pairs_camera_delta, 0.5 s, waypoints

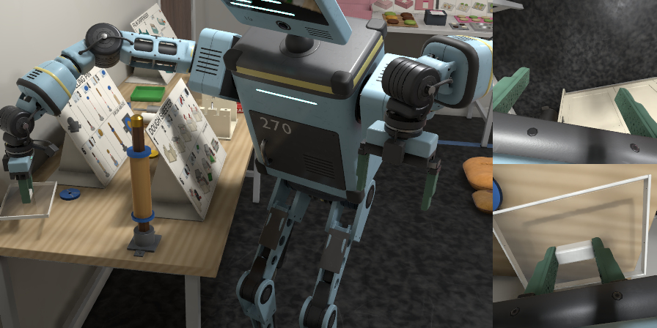R -582 79 1582, -2 89 45, 17 45 -88, 43. L 263 51 1067, -3 89 45, 84 26 -47, 110. Base. Camera 887, 3 -89 -45

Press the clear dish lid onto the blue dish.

R: position x=+103 y=-164 z=-24 rotation rx=+0.3 ry=+2.4 rz=+1.4 grip=-10 | L: position x=+0 y=+0 z=+0 | base forward=+0 left=+0 turn_left=+0.0
